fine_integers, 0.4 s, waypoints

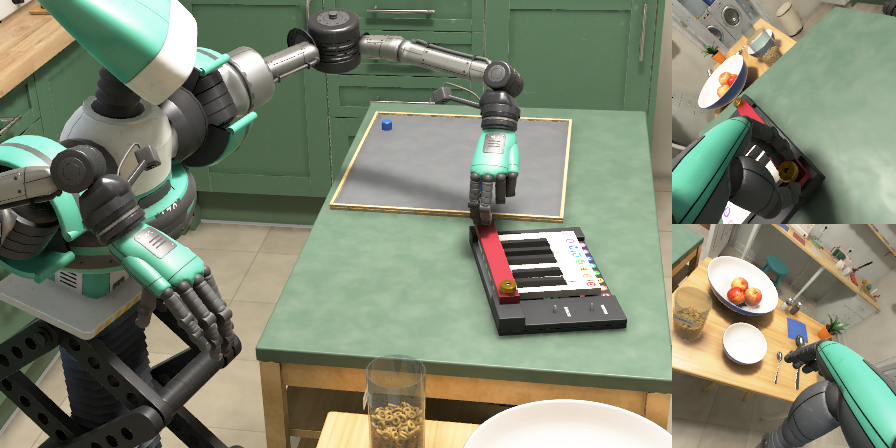R 402 -332 218, 1 0 -100, 100 1 1, 96, tips 15 -12 123, 21 106 124, 4 106 125, -13 107 122, -28 104 102. L 515 364 67, 0 1 -100, -21 98 1, 26, tips 15 -27 124, 24 -67 125, 6 -69 125, -10 -43 56, -22 -41 51. Base. Camera 1086 -1215 915, -42 78 -46, 89 45 -4
40242,-33194,21824,22120,22303,108,9600,1496,-1205,12306,2110,10566,12423,396,10633,12532,-1254,10669,12162,-2814,10437,10222,51521,36351,6657,3291,-31228,-183,2648,1540,-2659,12392,2394,-6700,12513,599,-6913,12533,-971,-4341,5561,-2157,-4136,5069,0,0,0

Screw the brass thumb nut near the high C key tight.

40323,-33183,21838,22213,22211,-3,9600,1492,-1200,12307,2112,10562,12425,393,10631,12533,-1256,10666,12164,-2815,10434,10224,51612,36173,6857,14962,-27695,-74,2797,1549,-2582,12392,2394,-6900,12513,606,-6891,12540,-971,-4241,5961,-2157,-4036,5369,-2,8,7
